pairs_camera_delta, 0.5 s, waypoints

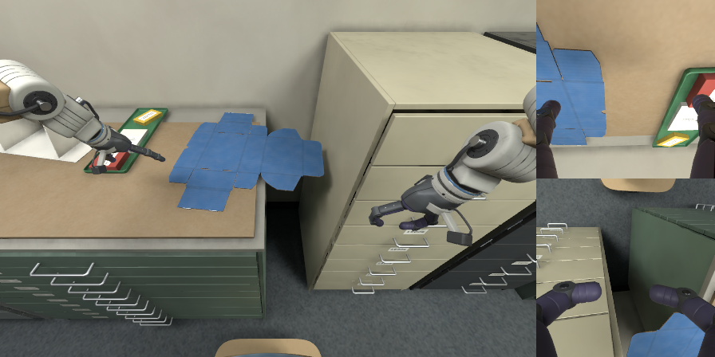R 263 104 463, -21 59 78, -98 -14 -15, 42, tips 0 -30 130, 0 29 131. L -397 -59 639, -1 27 96, -100 1 -1, 126, tips 0 75 146, 0 -74 147. Base. Head 0 46. Camera 552, 0 -69 -72

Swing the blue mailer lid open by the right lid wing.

R: position x=-1 y=+0 z=+0 rotation rx=+0.0 ry=+0.1 rz=-0.1 grip=+1 thumb thumb_x=+0 thumb_y=+0 thumb_z=-1 index index_x=+0 index_y=+0 index_z=+0 | L: position x=+60 y=+10 z=+0 rotation rx=+5.5 ry=-2.6 rz=-12.9 grip=-5 thumb thumb_x=+0 thumb_y=-5 thumb_z=+0 index index_x=+0 index_y=+6 index_z=+0 | base forward=+0 left=+0 turn_left=+0.0 | head pan=-0.2 tilt=-0.1
